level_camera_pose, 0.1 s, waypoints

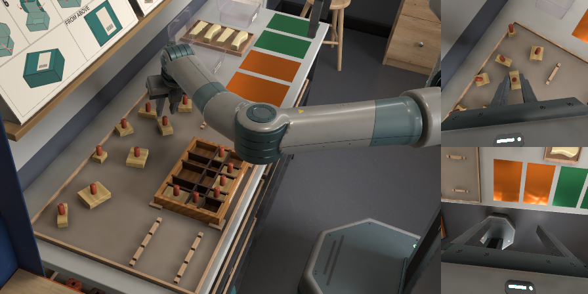R 358 692 1378, 0 100 0, 41 0 91, 128. L -88 870 1125, -15 91 39, 94 0 35, 29. Base. Camera 953, 5 66 75, 100 -8 0
R590673594500600500541500591128 L478718531485591539594500535029 B500500500

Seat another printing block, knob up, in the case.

L477719531485591540593500536029 B500500499
